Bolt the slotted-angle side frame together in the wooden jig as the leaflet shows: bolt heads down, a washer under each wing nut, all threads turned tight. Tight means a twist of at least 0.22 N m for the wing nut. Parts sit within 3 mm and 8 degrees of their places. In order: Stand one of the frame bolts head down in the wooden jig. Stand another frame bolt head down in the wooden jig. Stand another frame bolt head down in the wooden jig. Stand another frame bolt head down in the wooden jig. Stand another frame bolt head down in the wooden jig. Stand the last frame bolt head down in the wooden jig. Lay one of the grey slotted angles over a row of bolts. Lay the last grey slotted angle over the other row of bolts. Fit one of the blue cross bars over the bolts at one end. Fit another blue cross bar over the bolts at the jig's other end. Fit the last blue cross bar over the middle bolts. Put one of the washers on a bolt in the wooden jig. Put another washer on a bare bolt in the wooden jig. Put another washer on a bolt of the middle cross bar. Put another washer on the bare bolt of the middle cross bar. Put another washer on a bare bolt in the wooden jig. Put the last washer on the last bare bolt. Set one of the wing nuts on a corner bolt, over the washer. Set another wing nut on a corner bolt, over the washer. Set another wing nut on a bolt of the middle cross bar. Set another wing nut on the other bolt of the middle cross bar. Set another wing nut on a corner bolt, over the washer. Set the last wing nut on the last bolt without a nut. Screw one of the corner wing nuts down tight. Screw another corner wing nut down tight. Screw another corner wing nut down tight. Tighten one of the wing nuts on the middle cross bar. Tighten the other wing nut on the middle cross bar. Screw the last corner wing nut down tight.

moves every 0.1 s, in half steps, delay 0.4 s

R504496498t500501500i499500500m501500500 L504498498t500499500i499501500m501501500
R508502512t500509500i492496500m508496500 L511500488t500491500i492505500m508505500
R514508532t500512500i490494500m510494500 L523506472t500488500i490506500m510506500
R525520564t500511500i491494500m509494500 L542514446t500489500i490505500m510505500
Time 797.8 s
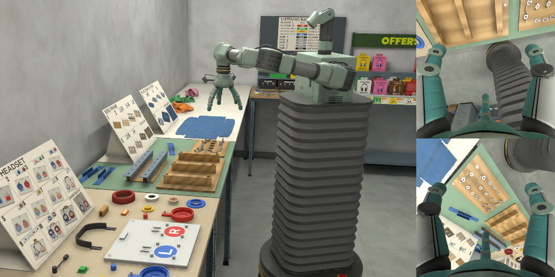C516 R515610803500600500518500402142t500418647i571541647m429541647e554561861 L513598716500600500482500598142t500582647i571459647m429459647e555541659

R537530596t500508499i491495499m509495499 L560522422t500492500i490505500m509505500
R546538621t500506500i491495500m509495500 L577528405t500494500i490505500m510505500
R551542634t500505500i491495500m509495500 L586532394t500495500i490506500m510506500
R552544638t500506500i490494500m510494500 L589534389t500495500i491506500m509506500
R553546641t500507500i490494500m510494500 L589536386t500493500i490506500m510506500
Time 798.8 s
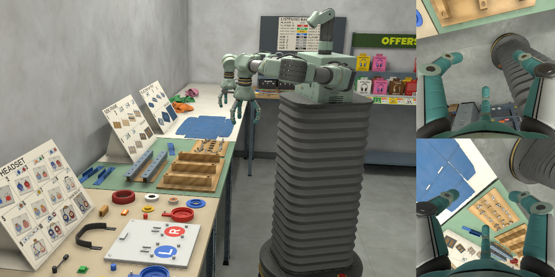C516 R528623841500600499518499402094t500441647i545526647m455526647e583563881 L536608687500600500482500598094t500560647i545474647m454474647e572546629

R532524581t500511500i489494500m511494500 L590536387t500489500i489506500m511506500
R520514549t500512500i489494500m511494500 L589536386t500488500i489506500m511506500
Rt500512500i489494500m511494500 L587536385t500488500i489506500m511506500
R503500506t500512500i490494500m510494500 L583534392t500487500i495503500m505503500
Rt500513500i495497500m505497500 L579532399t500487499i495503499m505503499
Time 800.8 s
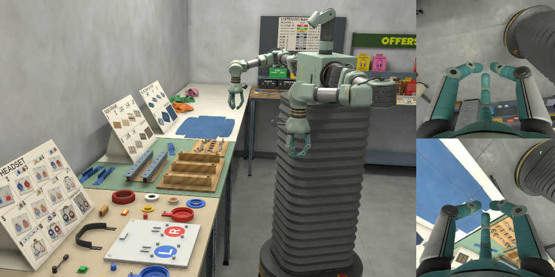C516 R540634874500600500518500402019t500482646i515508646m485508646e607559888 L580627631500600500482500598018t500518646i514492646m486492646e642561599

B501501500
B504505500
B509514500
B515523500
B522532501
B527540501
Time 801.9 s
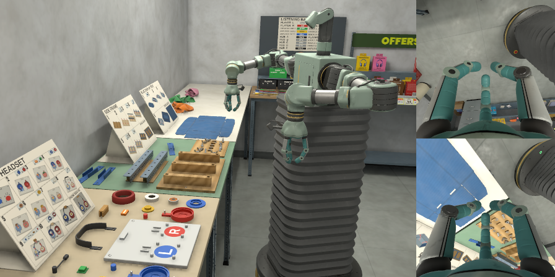C516 R532634856500600500518500402019t500482646i515508646m485508646e600559873 L572626613500600500482500598021t500519646i516491647m484491647e636561584

B536554501
B534551501
B531546501
B527539501
B522531501
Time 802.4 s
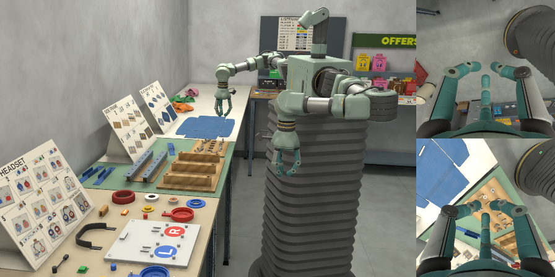C516 R517634823500600500519500402019t500482646i515508646m485508646e586559841 L558627581500600500481500598021t500519646i516491647m484491647e622561552

B516522501
B509513500
hold
hold
hold
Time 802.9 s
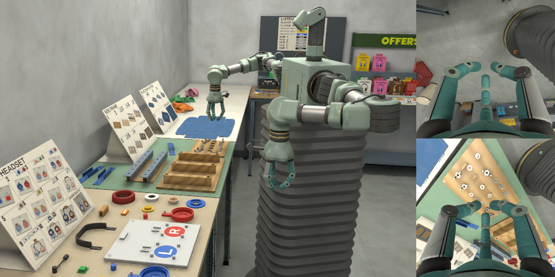C516 R506633798500600500519500402019t500482646i515508646m485508646e574559815 L548627556500600500481500598021t500519646i516491647m484491647e612561527

hold
hold
hold
hold
hold
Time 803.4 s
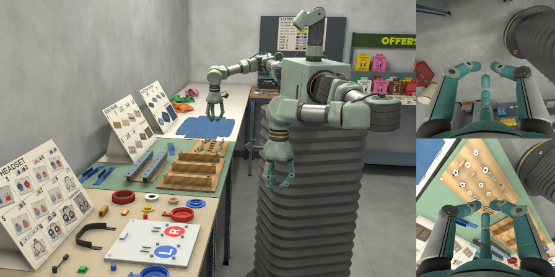C516 R506634798500600500519500402019t500482646i515508646m485508646e573559812 L548626555500600500481500598021t500519646i516491647m484491647e610561523

hold
hold
hold
hold
R493516499
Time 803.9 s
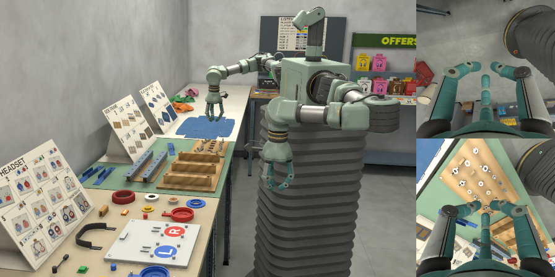C516 R505634797500600500519500402019t500482646i515508646m485508646e573559812 L547627554500600500481500598021t500519646i516491647m484491647e610561523

R482536499
R465566500
R450586501
R443598502
R445596501
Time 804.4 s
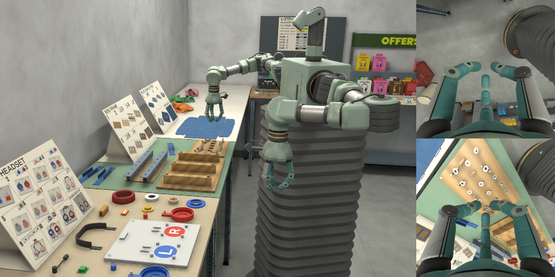C516 R505635797500600500519500402019t500482646i515508646m485508646e572560812 L547626554500600500481500598021t500519646i516491647m484491647e610561523

R456578500
R470556500
R486528501
hold
hold
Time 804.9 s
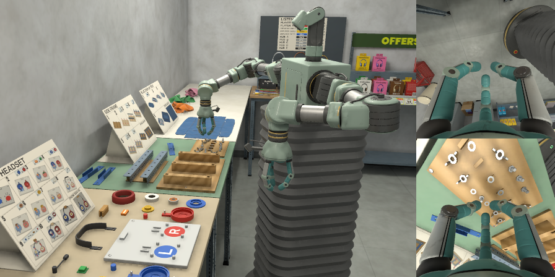C516 R493655797501600500519499402019t500482646i515508646m485508646e558566808 L547626554500600500481500598021t500519646i516491647m484491647e610561523

hold
hold
hold
hold
R501514499
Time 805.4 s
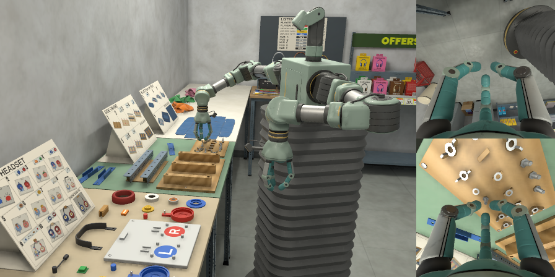C516 R490661797500600500519500402019t500482646i515508646m485508646e552570806 L547626554500600500481500598021t500519646i516491647m484491647e610561523

R501530499
R504542498
R503540500t500504500i497499500m503499500
R503526500i496498500m504498500
Rt500504500
Rt500504500i496498500m504498500
Rt500504500i496498500m504498500
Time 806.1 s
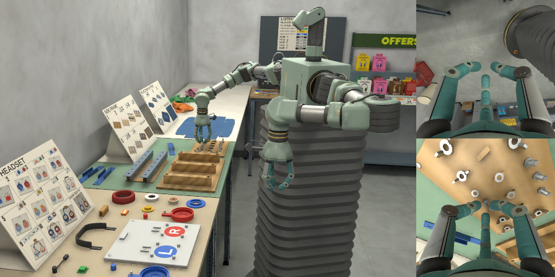C516 R490665797500600500519500402019t500482646i515508646m485508646e551571805 L547626554500600500481500598021t500519646i516491647m484491647e610561523

Rt500503499i496498498m504498498
Rt500502500i498499500m502499500
Rt500504498i495497497m505497497
Rt500508496i490494494m510494494
Rt500511493i485491490m514491490
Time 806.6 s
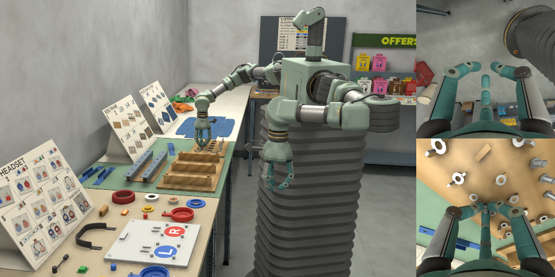C516 R490669797500600500519500402008t500488646i510506646m490506646e550573805 L547626554500600500481500598021t500519646i516491647m484491647e610561523

R501494499t500510495i487492492m513492492
R501478499t500510495i487492492
R501456496m513492492
R496440483500498500500t500511494i486492491
R491436462500496500500
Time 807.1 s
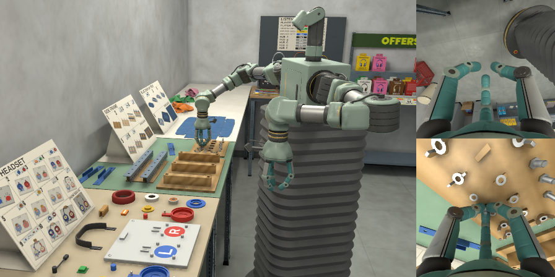C516 R490669797500600500519500402003t500491645i508505645m492505645e550573805 L547626554500600500481500598021t500519646i516491647m484491647e610561523

R482446434500492500500
R475458409500490500500t500510494i487493492m513493492
R467464385500488500500
R464464374500488500500e438506470
R462464364500486500500
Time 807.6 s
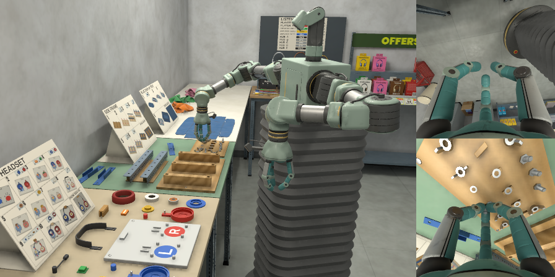C516 R489660795500600500520500402002t500491646i508504645m492504645e552570806 L547626554500600500481500598021t500519646i516491647m484491647e610561523

R462466364500486500500
R462472361500486500500i486492491
R462476361500486500500
R462484359500484500500
R462492359500484500500
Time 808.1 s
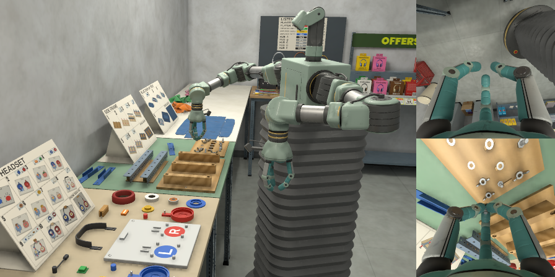C516 R482652770500600500529500404002t500491645i508505645m492505645e541571801 L547627554500600500481500598021t500519646i516491647m484491647e610561523

R460496360500484500500
R462498361499486501500e415512400
R462496361499486501500e419506393
R462496361499486501500
R460496360500484500500
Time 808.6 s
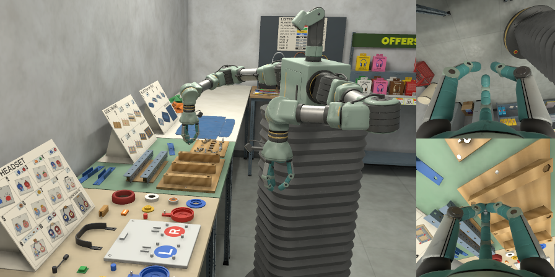C516 R473648738500600501540500408002t500491645i508505645m492505645e522574786 L547626554500600500481500598021t500519646i516491647m484491647e610561523

R460498360500484500500
R460502360499486501500
R463508363499486501500
R465514373499486501500
R470518385499488501500
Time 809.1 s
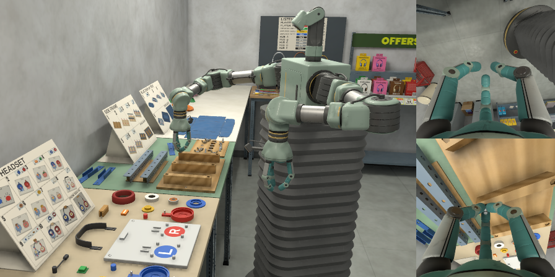C516 R464648707500600500550500413002t500491645i508505645m492505645e505576763 L547627554500600500481500598021t500519646i516491647m484491647e610561523

R477520413499490501500
R485516440
R492508471499496501500
R497502489
hold
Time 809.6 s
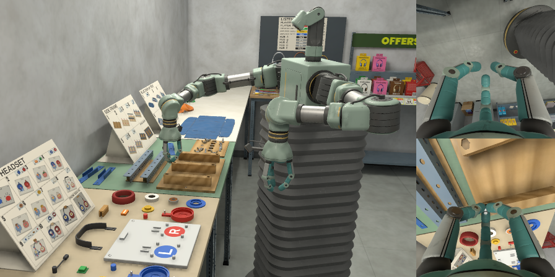C516 R455650677500600500559500419002t500491645i508505645m492505645e496578733 L547627554500600500481500598021t500519646i516491647m484491647e611561523

hold
hold
hold
hold
hold
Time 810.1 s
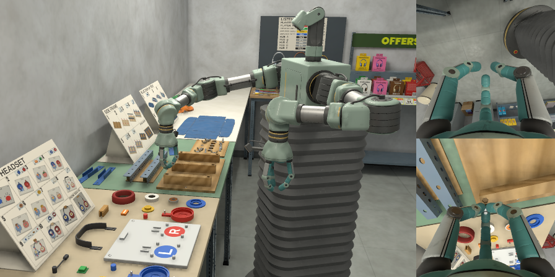C516 R452653668500600500562500421002t500491645i508505645m492505645e495580723 L547627554500600500481500598021t500519646i516491647m484491647e610561523

R503496506
hold
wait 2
R500508503
R500516503
R503524503
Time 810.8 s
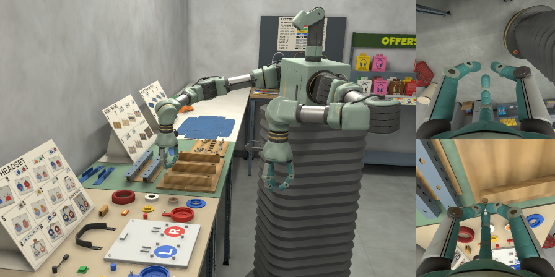C516 R453653669500600500562500421002t500491645i508505645m492505645e495580724 L547627554500600500481500598021t500519646i516491647m484491647e610561523

R503524503
R503524503
R501522501501500501500
R501514501
hold
R502500504500500500500
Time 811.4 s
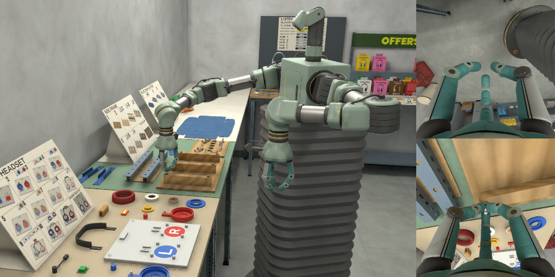C516 R452657669500600500562500421002t500491645i508505645m492505645e496582723 L547627554500600500481500598021t500519646i516491647m484491647e610561523

hold
hold
Rt500508496i490494494m510494494
R503500503t500503499i496498498m504498498
Rt500499500i501500500m499500500
